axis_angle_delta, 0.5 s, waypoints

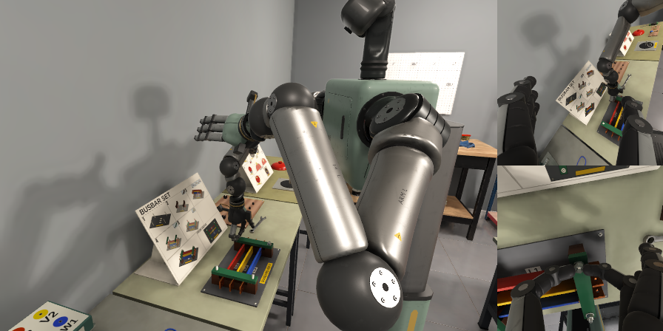R 409 -256 903, -4 -6 -100, -43 -90 7, 10, tips 0 -16 129, 23 90 138, 0 11 130, -23 92 138. L 433 47 1381, 37 -85 -37, -88 -21 -42, 126, tips 0 76 145, 23 -74 147, 0 -74 147, -23 -74 147. Base. Camera 395 782 1548, -2 -95 -31, -100 2 1

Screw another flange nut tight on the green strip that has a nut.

right position: 0.0 0.2 -0.1; rotation: -0.08 0.10 -0.99 62.8; gripper: 0.0; thumb: 0.0 0.3 -0.2; index: 0.0 0.0 0.0; middle: 0.0 -0.5 -0.2; ring: 0.0 -0.1 0.0
left position: 0.0 0.0 0.0
base: 0.0 0.0 0.0
